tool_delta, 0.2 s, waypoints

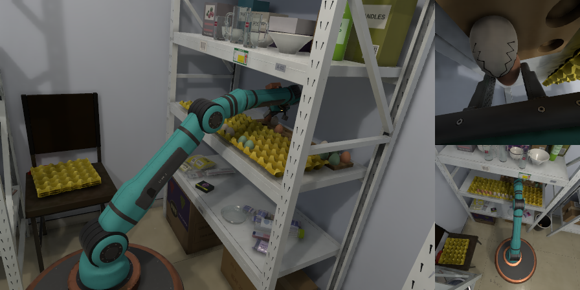R 340 463 1591, -34 71 62, -88 0 -48, 41. Base. Camera 1410, 4 39 92, 99 -10 0

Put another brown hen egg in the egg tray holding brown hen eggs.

R498500499500500500497 B500500500
